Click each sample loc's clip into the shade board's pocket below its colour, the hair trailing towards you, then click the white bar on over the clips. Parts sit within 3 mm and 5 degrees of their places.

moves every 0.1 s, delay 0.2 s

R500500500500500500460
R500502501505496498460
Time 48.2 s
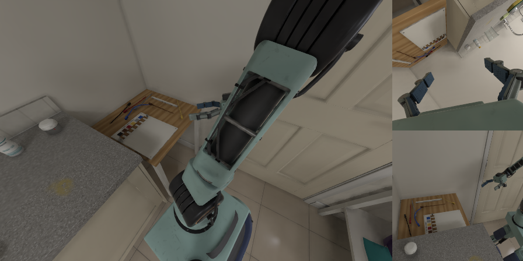C548 R499593364405528511479462410138e534510305

R499506503512489495460
R499510504518483493460
R499512505521480493460
R499513505524478493460
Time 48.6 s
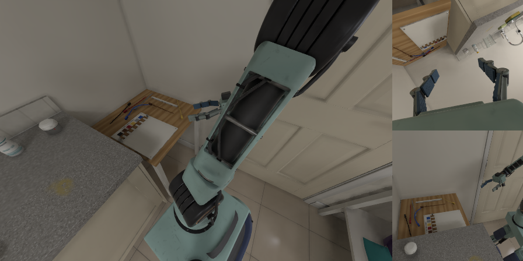C548 R499596365405532502490478403099e536511308

R498513505524478494460
R498513506524478495466
R499513507524477496500
R499513507524477497500
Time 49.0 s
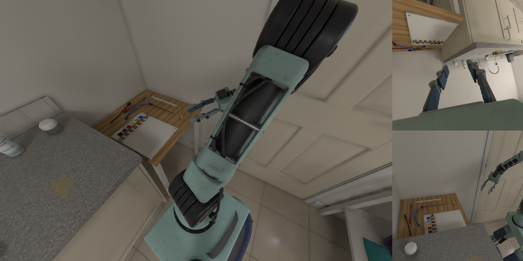C548 R498601367411543484524513404041e538515315

R499513507524477498500e506509511
R499513508524477499500
R500513509523477500500
R499514511523476501500
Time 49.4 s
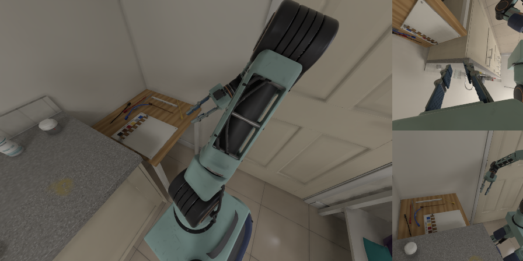C548 R498607371421554472555543428036e540519320

R499514512522476503500
R500515513522475503500
R499515513521474503500
R498514515521474503500
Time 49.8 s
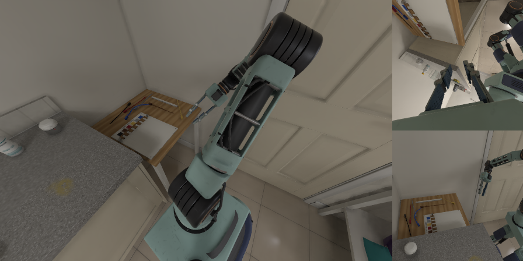C548 R497613376431562463572562470036e541524326

R498514516520474503500
R499514516520473504500
R498514516519473505500e502514514
R498513517519473506500e502515514
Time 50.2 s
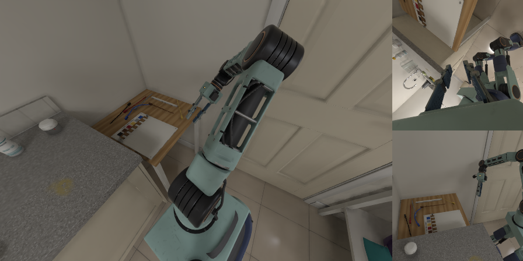C548 R497619382443571458571568520036e541529334

R497513519518473506500e500516515
R496513520517473506500
R496513520516472506500
R495513520516471505500
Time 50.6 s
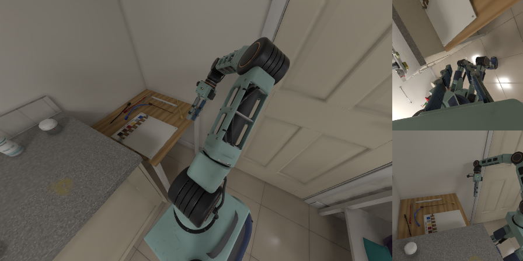C548 R496625391454578456547562562036e541537341

R495513521516471505500
R494512522515471506500
R494512522514471506500
R493512521514470506500
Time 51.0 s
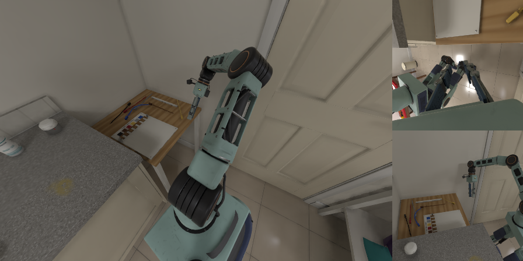C548 R493630400467584457508547588036e537544349

R492511522513470506500
R491511523512469506500
R491511523512469505500
R491511523512469505500
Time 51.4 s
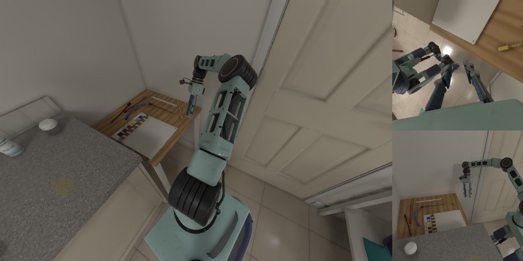C548 R490635409478589461463529588036e531551355

R490510523511469505500
R489511524511469504500e483516513
R488510524510469504500
R487510524509467504500
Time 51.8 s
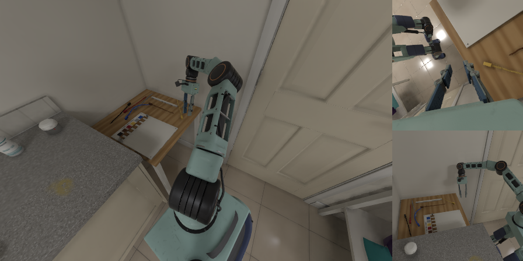C548 R486640419488594467425513565036e523558361

R487510524509467503500
R486509523509467502500
R486508523508468502500
R487511522508469502500
